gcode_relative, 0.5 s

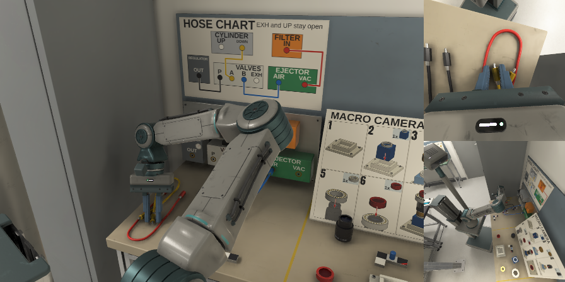R 281 348 866, -28 -24 -93, -65 76 0, 20. Base. Camera -175 -371 1490, 62 65 -43, 71 -70 -4

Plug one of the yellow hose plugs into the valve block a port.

G91 G1 X5.5 Y6.4 Z0.0
